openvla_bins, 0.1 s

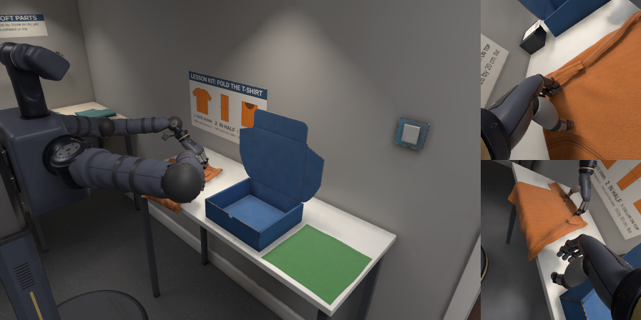R -191 136 1227, -1 90 43, -1 -43 90, 37, tips 15 21 124, 21 72 126, 4 72 125, -13 73 121, -28 75 109. L -219 34 1525, -2 90 44, -91 -20 37, 70, tips 15 -4 124, 21 -89 126, 4 -89 125, -13 -90 122, -27 -90 109. Base. Camera 1549, 1 -90 -44

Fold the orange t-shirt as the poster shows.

128 128 128 128 128 128 98 128 128 128 128 128 128 128 128 128 128 128 128 128 128 128 128 128 128 128 128 128 187 128 128 128 128 128 128 128 128 128 128 128 128 128 128 128 128 128 128
